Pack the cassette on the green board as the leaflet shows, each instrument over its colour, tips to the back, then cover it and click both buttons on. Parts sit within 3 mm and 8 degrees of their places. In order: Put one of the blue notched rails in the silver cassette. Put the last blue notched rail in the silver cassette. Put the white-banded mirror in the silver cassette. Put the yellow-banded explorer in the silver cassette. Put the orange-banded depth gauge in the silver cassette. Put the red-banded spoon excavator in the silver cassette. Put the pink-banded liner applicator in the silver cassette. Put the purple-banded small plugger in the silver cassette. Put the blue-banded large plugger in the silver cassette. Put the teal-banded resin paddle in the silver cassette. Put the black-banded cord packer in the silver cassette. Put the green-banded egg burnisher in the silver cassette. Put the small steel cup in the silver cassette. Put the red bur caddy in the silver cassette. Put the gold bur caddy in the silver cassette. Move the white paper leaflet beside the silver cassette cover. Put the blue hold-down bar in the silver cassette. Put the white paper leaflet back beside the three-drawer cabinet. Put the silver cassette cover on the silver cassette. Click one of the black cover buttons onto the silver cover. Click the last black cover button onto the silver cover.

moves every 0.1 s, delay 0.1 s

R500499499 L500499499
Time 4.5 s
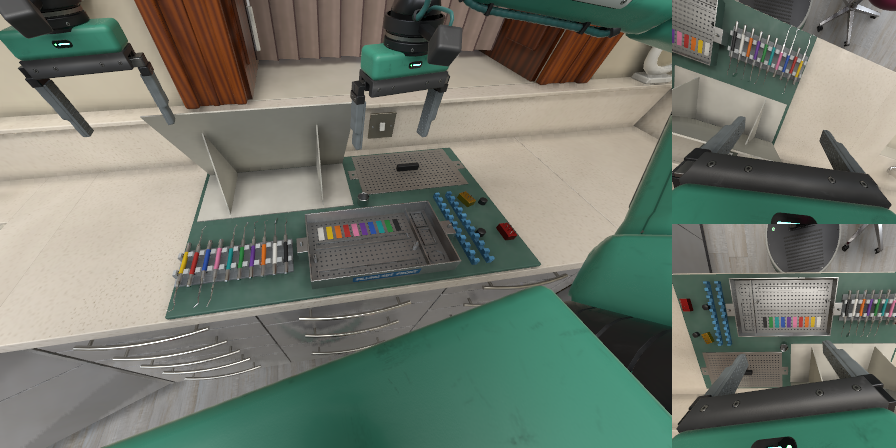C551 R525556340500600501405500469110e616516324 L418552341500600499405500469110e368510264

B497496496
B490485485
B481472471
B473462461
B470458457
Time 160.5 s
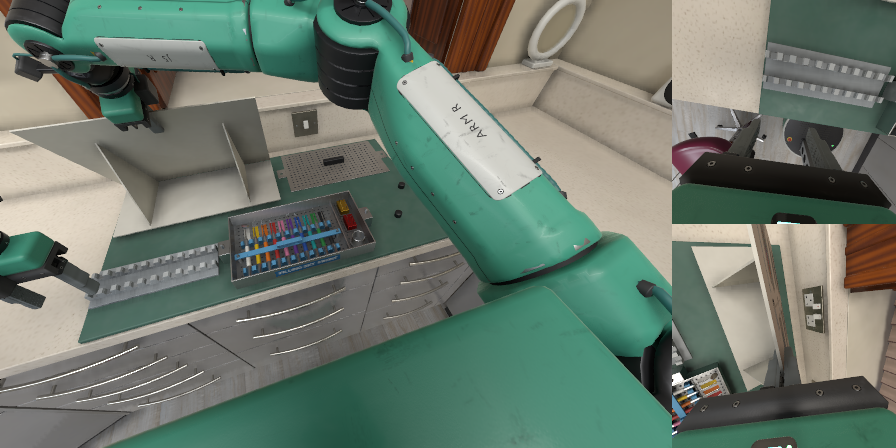C551 R409567369485586548473449582003e510523331 L390598289500600500595500531068e343540209

hold
hold
R502501499
R502504499
R502505499
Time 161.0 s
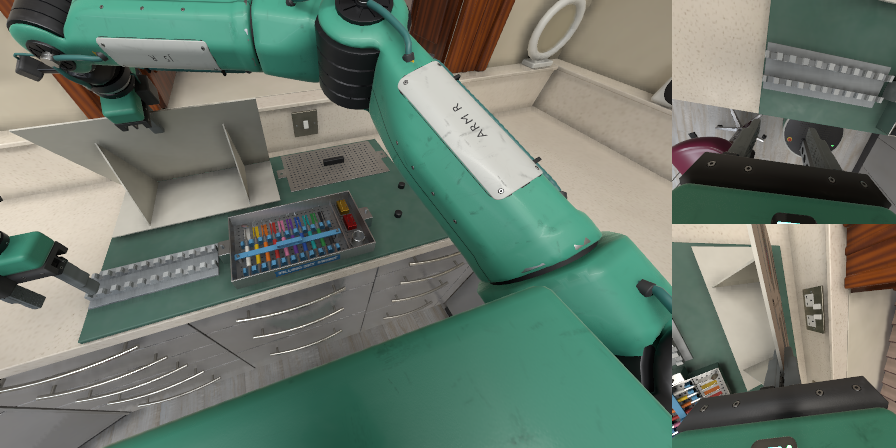C551 R409567369484586548473449582003e510523332 L390598289500600500595500531068e343540209

R502504499
R502502499
R502501499
hold
R501500499500500500526
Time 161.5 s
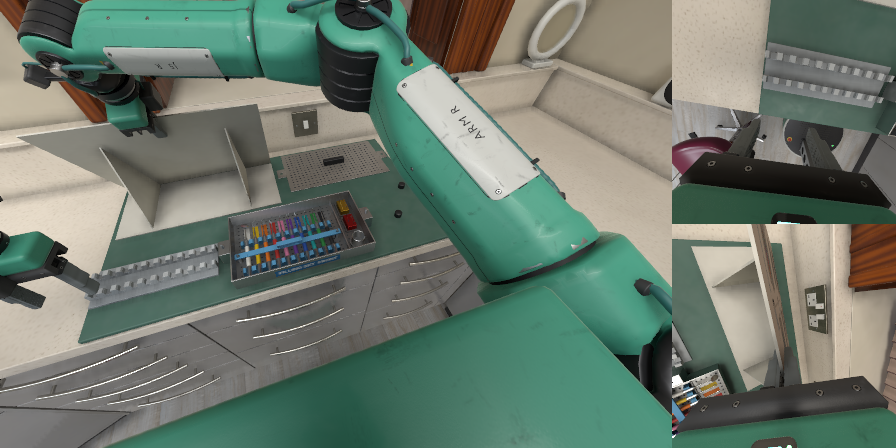C551 R409570369485586548473450582003e510524332 L390598289500600500595500531068e343540209

hold
hold
hold
R502497498
R504488493
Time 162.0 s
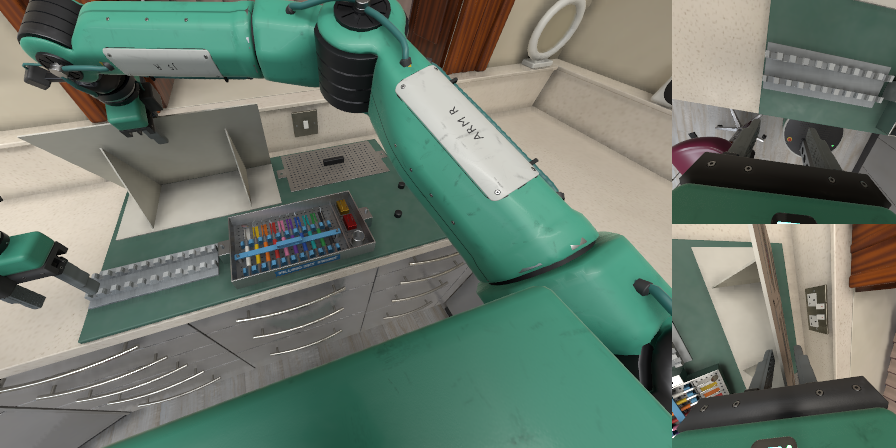C551 R409570369485586548473450582029e510525332 L390598289500600500595500531068e343540209

R506476487
R508466482
R509462480
R513463481
R519466485499500499500
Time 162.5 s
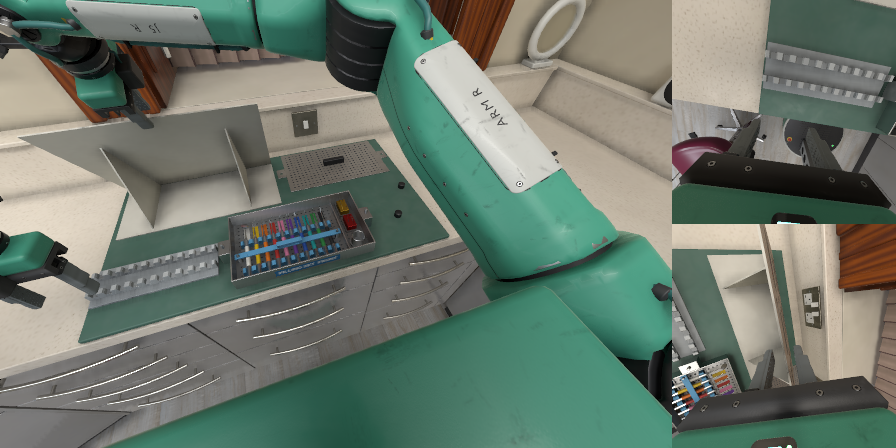C551 R411556362485586548473449582029e513517331 L390598289500600500595500531068e343540209

R532475494497500499500
R545486504495500499500
R553494513494500498500
R555499516494501498500
R555502517494501498500
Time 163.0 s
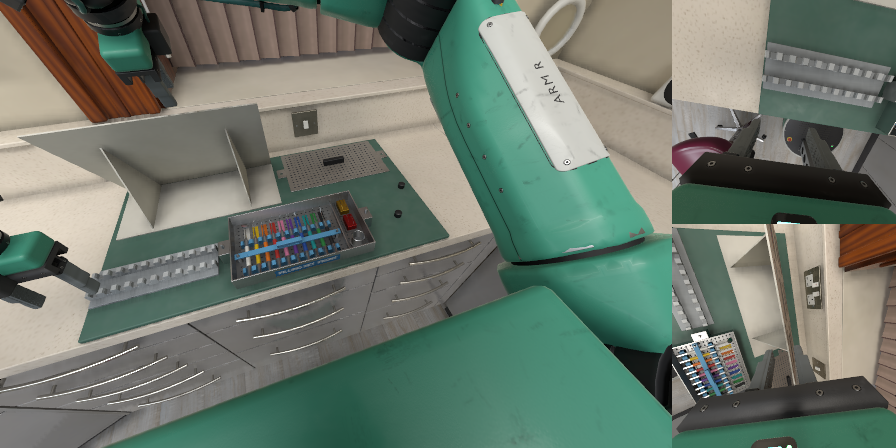C551 R431547362486589543472455585029e528511335 L390598289500600500595500531068e343540209

R554502517494501498500e546503513
R553501517494501498500
R554501517494501498500
R555503518494501498500
R554504519494500498500
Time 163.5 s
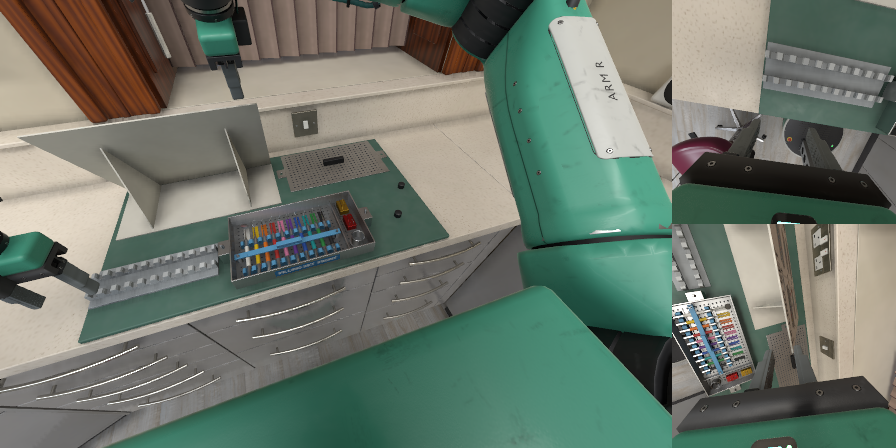C551 R458548371489594534472465589029e553513342 L390598289500600500595500531068e343540209

R551509521494500498500
R548515523493500497500
R542523527493500497500
R537529530493500497500
R532534531494500498500
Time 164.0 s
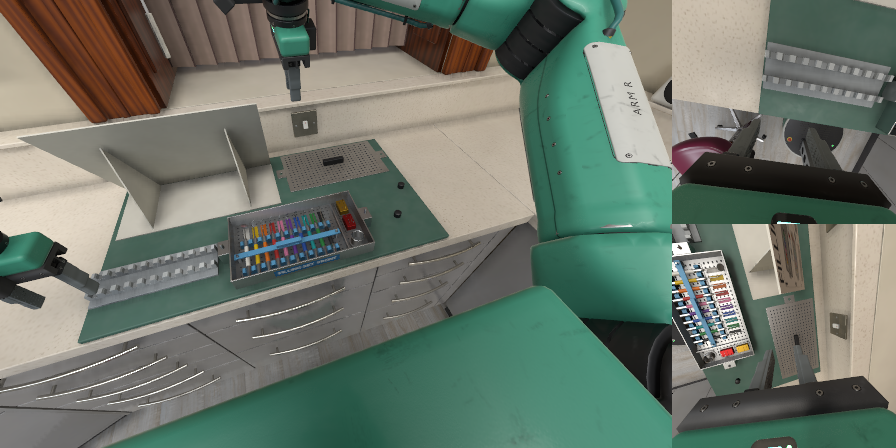C551 R482556384493597522471477593029e572520345 L390598289500600500595500531068e343540209

R527537531494500498500
R523539532494500498500
R519541532494500498500e495520507
R517542532494500498500
R515542531495500498500
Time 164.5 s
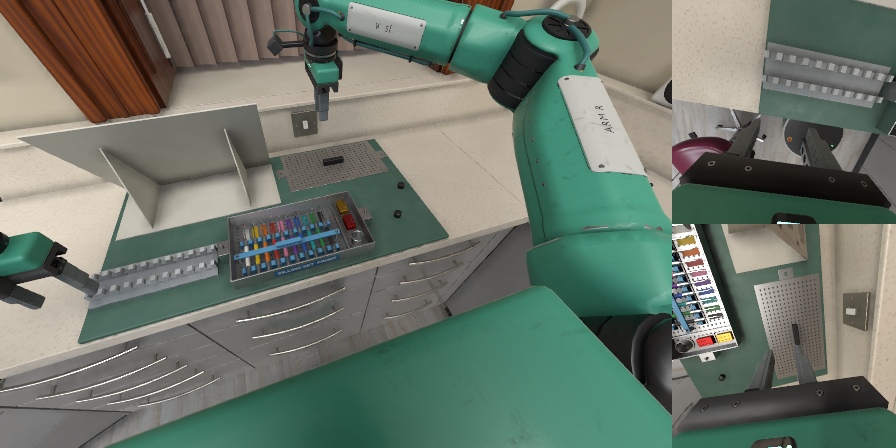C551 R494577401497599510470489595029e576532348 L390598289500600500595500531068e343541209

R512542528496500498500
R510542524496499498500
R509541518497500499500
R507540513498500499500
R505538508
